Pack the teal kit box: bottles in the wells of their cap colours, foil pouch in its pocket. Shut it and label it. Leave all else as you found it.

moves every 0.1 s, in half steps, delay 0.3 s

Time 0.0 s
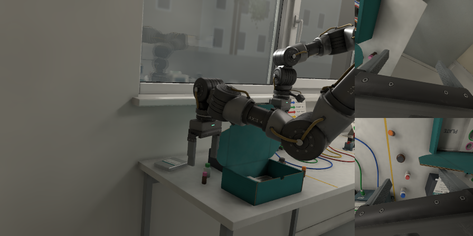C511 R609567572500600500437500422110e662472583 L525578482500600500437500422110e581541433

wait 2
L501500506501502503500
L501500517499506509500
L499496532501512517500
L486484548507522526500
L469464568514534535500
L455440587520546543500
L454422603523558550500e447474498
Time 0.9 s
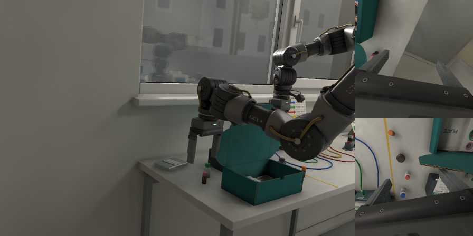C511 R609567572500600500437500422110e662472583 L525577487492600501433495426110e580541432

L470412613525570554500e439470492
L496410620523582554500e433466486
L528418614519592549500e432464481
L561436602512600545500e428458479
L589458577507606538500e424452474
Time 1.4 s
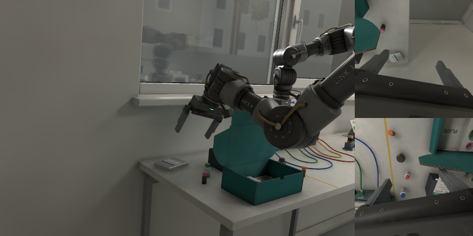C511 R609567572500600500437500422110e662472583 L517561510461588529412474460110e570536431

L605480547500606531500e421446472
L595486514494594520500e415428470
L556470490494564510500e405404471
L511450471496532500500e400382471
L482446453493510493500e406372465
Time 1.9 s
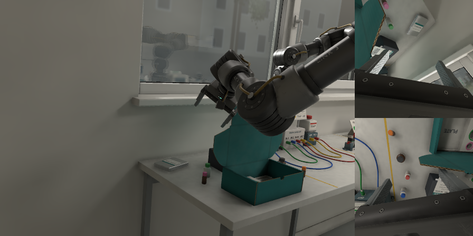C511 R609567572500600500437500422110e662472583 L535549529475573564423445532110e552526426

L468454435487498487500e418368461
L458462420483492485500e433370456
L452470407479486485500e446376450
L449476397477480483500e457380445
L450478391476474482500e468392445
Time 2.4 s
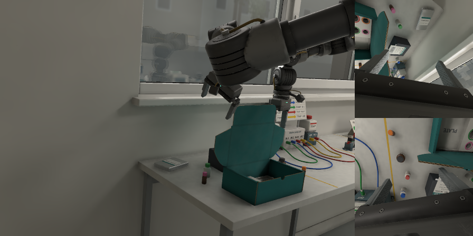C511 R609567572500600500437500422110e662472583 L534539517490579561429452551110e527493416

L453482390477472483500e477402443
L458480394479472485500e486416444
L465484401481472486500e491428447
L473484415482474487500e495440459
Re502504501 L478490425486476489500e499454464
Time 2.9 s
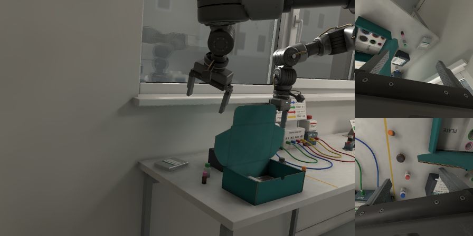C511 R609567572500600500437500422110e662472583 L523535494490589545415469543110e521472405

L483488444489482491500e501460472
L489494460493486493500e501474479
L495494478
hold
hold
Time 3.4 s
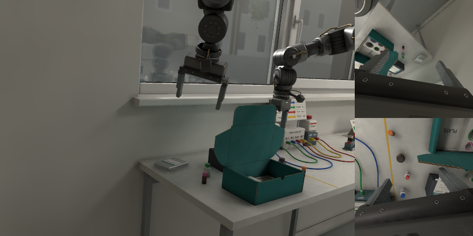C511 R609567572500600500437500422110e662472583 L517532475492594532406482528110e519458394

hold
R490482508
R483462515
R490440513e496454502
R504428500e506434506
R513406491e511408505
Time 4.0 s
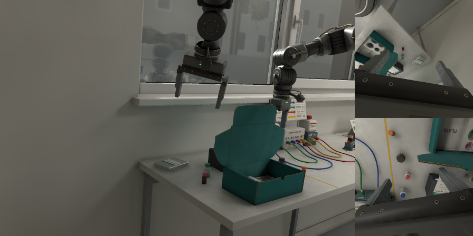C511 R608566572500600500437500422110e662472583 L517531474492595531405483527110e519456392

R515394488e513398501
R508384491e510398495
R504390493e509404489
R500408496e508416486
R499432497e507438488 L500500500
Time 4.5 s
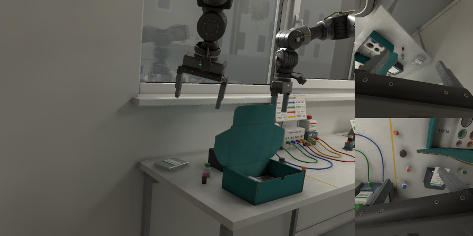C511 R609544572500600500437500422110e664449583 L517531474492595531405483527110e519456392

R500462500
hold
hold
hold
hold
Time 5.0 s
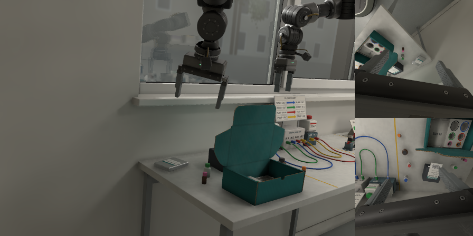C511 R609526572500600500437500422110e665437581 L517531473492595531405483527110e519456392

R498498499
L501504498
R500498500e501504498 L500510500e499510502
Re504508498 L500516500e501518503
Re504510498 L500522500e501524503
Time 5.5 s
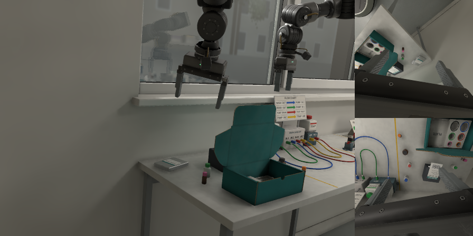C511 R609526572500600500437500422110e665437581 L517531474492595531405483527110e519456392

Re505510496 L500524500e499526502
Re505512496 L500530500e499530502
R501498498e506514494 L501534498e499536502
Re506514494 L500538500e499538502
Re504516493 L500542500e499542502
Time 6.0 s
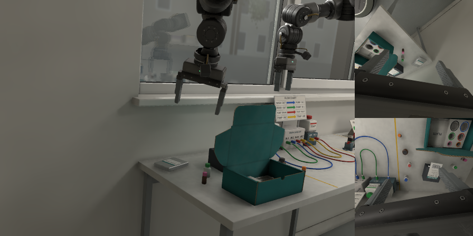C511 R609526572500600500437500422110e666438580 L517536474492595531405483527110e519460392

Re504518493 L500544500e499544502
Re505516492 L500546500e499544502
Re504518490 L501548498e500546500
Re504518490 L501548498e499546502
Re504518490 L501546498e499546502
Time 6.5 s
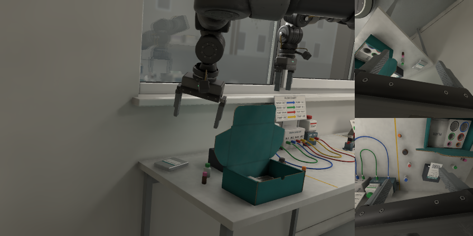C511 R609526572500600500437500422110e667442579 L517546474492595531405483527110e519470392

Re504518490 L500544500e499544502
Re502518489 L500542500e501542503
Re503518488 L500542500e501542503
Re503520488 L500540500e499542502
R500500500e503520488 L500538500e500542500
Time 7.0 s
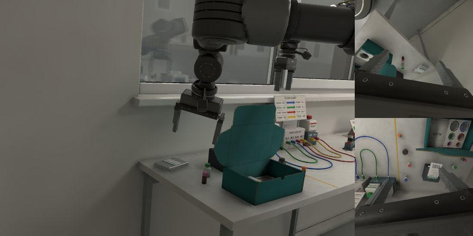C511 R609526572500600500437500422110e669447577 L517558474492595531405483527110e519481392

Re501520487 L500536500e500540500
Re502516485 L500532500e500536500
R500502500e501510487 L501526498e500530500
Re502504489 L501520498e499522502
Re500504493 L500516500e501516503
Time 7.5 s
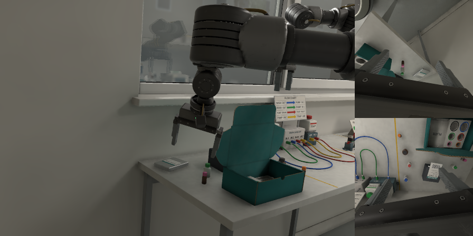C511 R609526572500600500437500422110e669451574 L517568474492595531405483527110e519492392

L500514500e500512500
hold
hold
hold
R485508512504504505491e496496495
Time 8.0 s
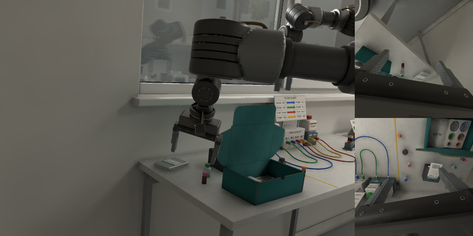C511 R608526572500600500437500422110e669453571 L517572474492595531405483527110e519497392

R470518526508510510469e493494493
R467532545510516511500e492498495
R481546557506518506468e494512506
R528556553495514497500e512524519
R574562539483508485489
R592574522479506480500
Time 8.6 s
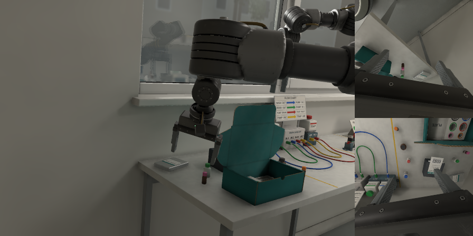C511 R604531578495600505432501427076e668453571 L517572473492595531405483527110e519497392

R582588509479506480497
R556604497483506485500
R529614492487506490500
R507620488493508493500e480568521
R498622485496508495500e473570516
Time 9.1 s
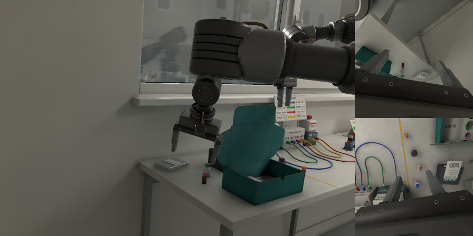C511 R618546585506600493427500432055e672462577 L517572474492595531405483527110e519497392

R492620483497508498500e473586516
R490616482497508498500e473592514
R490598486498506499500
R492572490500504500500
R496540495500502500500
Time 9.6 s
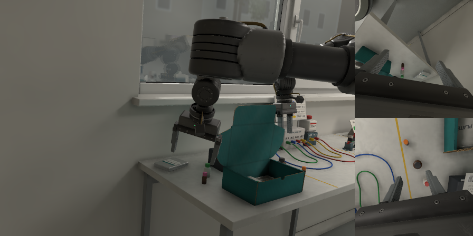C511 R621576582512598485423500437055e668480583 L517572473492595531405483527110e519497392

R498514496e501518503
hold
hold
hold
R503514499500500500496
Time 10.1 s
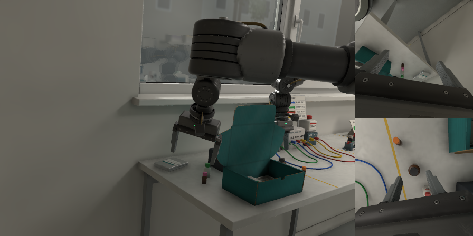C511 R620591580513598484421500439055e664492583 L517572473492595531405483527110e519497392

R504528498500500500491
R506540499
R504544498500502500496e501542503
R504542498e502542504
R504536498
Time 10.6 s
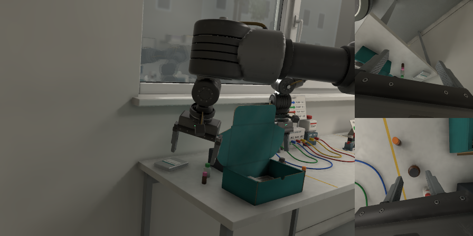C511 R620594579512598484421500439046e664494584 L517572473492595531405483527110e519497392

R503522499
hold
hold
R500498500500500500478
hold
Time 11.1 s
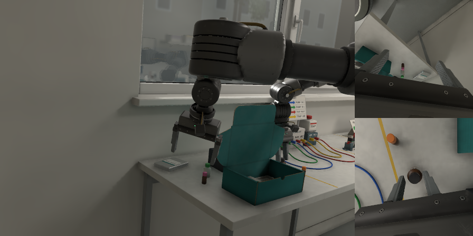C511 R621603579512598484420500440042e664502584 L517572474492595531405483527110e519497392

R500500500
hold
hold
hold
hold
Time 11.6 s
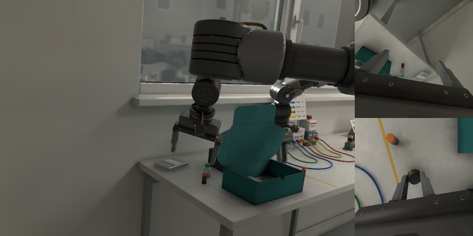C511 R621603579512598484420500440024e664502584 L517572474492595531405483527110e519497392

R500502500500500500495
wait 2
R501480498499498502500
R500456500
R498432515499496502500
R496426528500492500500
R503436530500478500500
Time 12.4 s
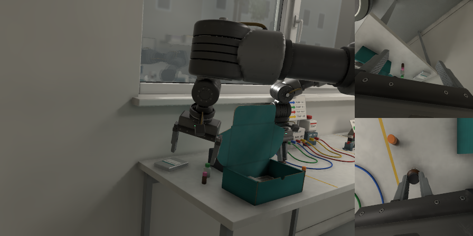C511 R621601579512598484420500439023e665502584 L517572474492595531405483527110e519497392

R515450514500464500500
R530446479501458498500e519450500
R542430444501458498500e532440501
R545418420500462500500e535426496
R543418409500464500500e528424489
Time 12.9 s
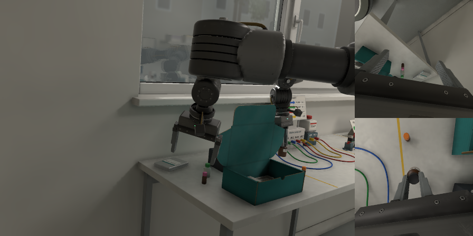C511 R623584582515598486435499424023e668490584 L517572474492595531405483527110e519497392

R532426404498464499500e511430483
R517434397498464499500
R492450391498468499500
R470466389498472499500e426450456
R448488390498476499500e400458445
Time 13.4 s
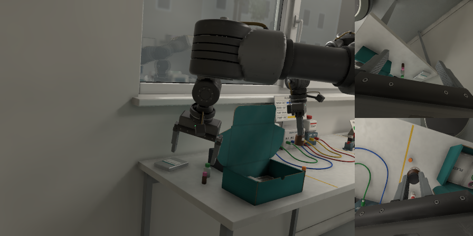C511 R632567563518598492459500409023e673475583 L517572473492595531405483527110e519497392

R431502396498480499500
R417520403498486499500
R411528416500490500500
R408536421499492502500
R408536424499492502500
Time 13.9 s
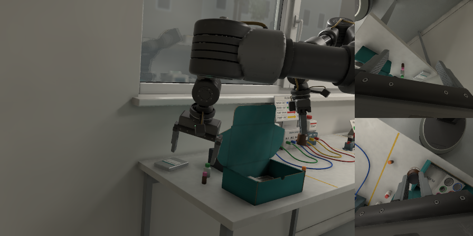C511 R621562537520598496480500402023e656465572 L517572473492595531405483527110e519497392

R410538425499492502500
R411540428500492500500
R420548436500494500500
R435556450501496503500
R456564468501498503500
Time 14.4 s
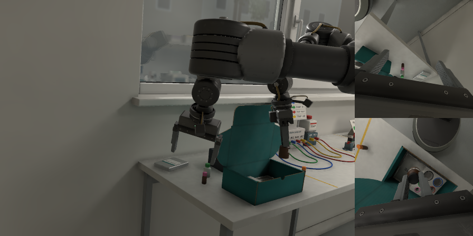C511 R598571519521598497487499401023e630473556 L517572474492595531405483527110e519497392

R477570483
R492568495
R498560499e490538494
R500536500
hold
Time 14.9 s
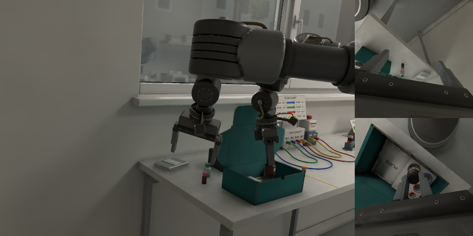C511 R586586509521598498490500401023e616486543 L517572473492595531405483527110e519497392

hold
hold
R502500501
hold
R502500501
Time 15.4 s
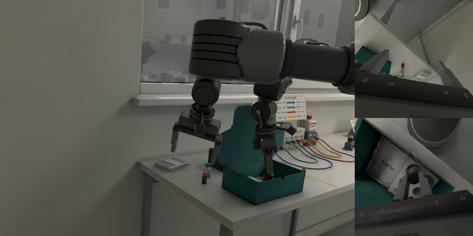C511 R586592509520598498490500401023e614491542 L517572473492595531405483527110e519497392

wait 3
R501510506
R502520508
R501528506
R501528503
R500528500
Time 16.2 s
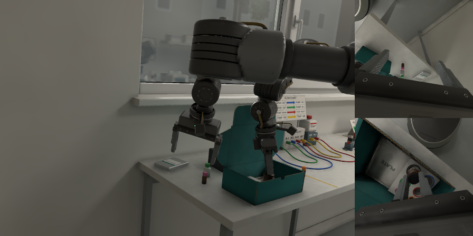C511 R586593510520598498490500401023e614492542 L517572473492595531405483527110e519497392

R500524500
R500516500
hold
hold
hold
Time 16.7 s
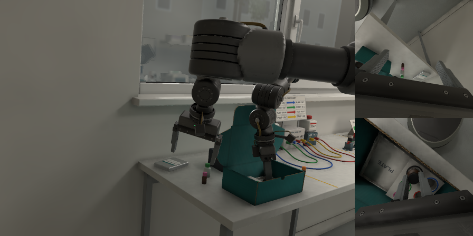C511 R586600510520598498490500401023e614497542 L517572473492595531405483527110e519497392

hold
hold
hold
R500498500
hold
hold
hold
R501500498500498500513
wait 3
R497486501
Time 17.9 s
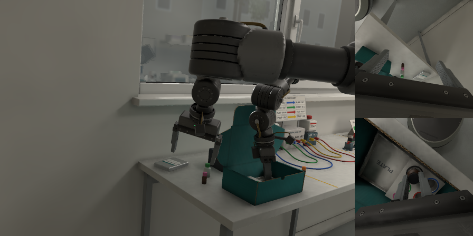C511 R586600510520598498490500401023e614497542 L517572473492595531405483527110e519497392

R496462500
R508442510
R534434528502502501500e533442542
R563442551501502503503e553444566
R585460565e570454584
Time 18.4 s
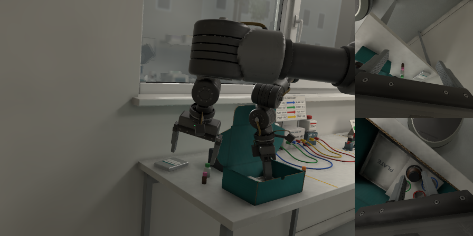C511 R586597510520598498490500400036e614495542 L517572474492595531405483527110e519497392

R596474572499502502500
R600480574501502503500
R599480576501502503500
R599480576501502503500e600476574
R594480580501502506503e609476571
